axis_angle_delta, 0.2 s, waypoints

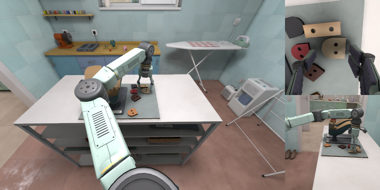R 818 -4 917, 0 0 -100, -6 -100 0, 72. Camera 240 2 1342, 75 2 -66, 2 -100 0

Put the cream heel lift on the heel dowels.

position: 0.0 0.0 -0.1; rotation: 0.08 -0.20 0.98 0.2
